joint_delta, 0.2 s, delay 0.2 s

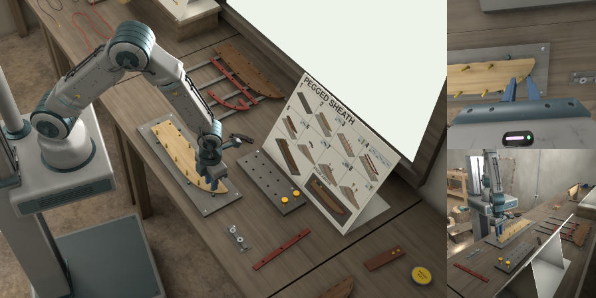R joints 32 38 5 118 -8 25 -34, 447 -204 853, -1 0 -100, 23 -97 -1, 22. Torso joints 553. Base. Camera 128 -1191 2190, 23 62 -75, 94 -35 -1

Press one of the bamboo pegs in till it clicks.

R502488503501502512498500 B500500500
